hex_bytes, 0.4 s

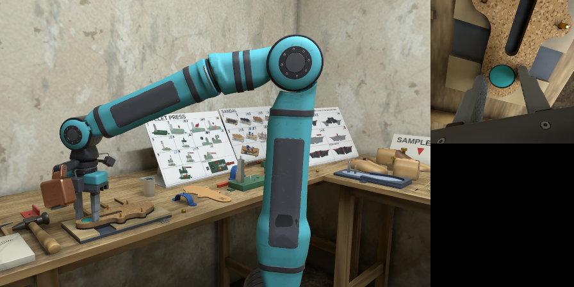R -341 343 880, 0 100 0, 95 0 -31, 40. Camera 386, 0 17 99, 100 0 0

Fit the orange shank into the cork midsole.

AFD9505D57F68018B2B65
